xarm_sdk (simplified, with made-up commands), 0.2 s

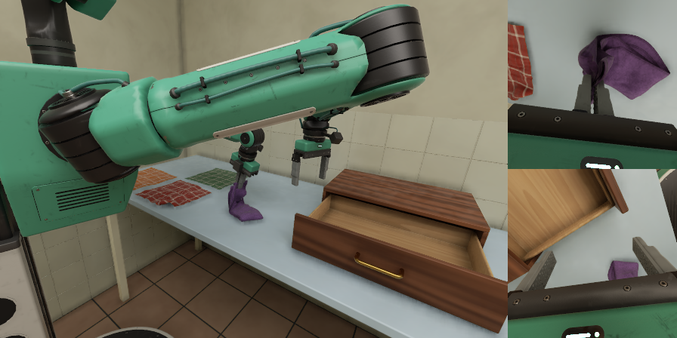R 607 -270 217, 0 0 -100, -99 14 0, 110. L 558 18 115, -4 28 -96, 12 -95 -29, 5. Base. Camera 9 -666 462, 64 70 -31, 75 -66 4
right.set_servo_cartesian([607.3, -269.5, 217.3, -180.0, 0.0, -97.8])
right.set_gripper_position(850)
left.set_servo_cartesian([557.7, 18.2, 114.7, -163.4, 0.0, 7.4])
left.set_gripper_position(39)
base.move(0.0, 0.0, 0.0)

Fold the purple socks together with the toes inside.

left.set_servo_cartesian([556.8, -18.9, 96.9, -157.1, -0.3, -0.3])
left.set_gripper_position(27)
